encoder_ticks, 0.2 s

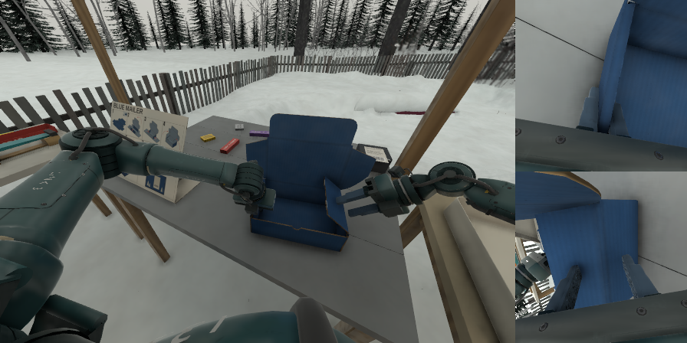R joints 82 57 -90 99 -58 52 -157, 483 -140 95, 8 72 -69, 13 -69 -71, 57. L joints 89 36 -104 113 -121 73 -95, 476 112 28, 41 0 -91, 1 -100 1, 9. Torso joints 300. Base. Head 14 37. Camera 112 21 462, 77 20 -61, 25 -97 0
2985,2696,1021,3179,1384,2638,260,57,3060,2455,867,3336,669,2882,967,9,300,0,0,2048,2211,2474

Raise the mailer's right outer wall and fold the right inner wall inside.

3050,2663,965,3226,1240,2632,409,57,3051,2453,861,3325,670,2872,962,4,300,0,0,2048,2211,2474
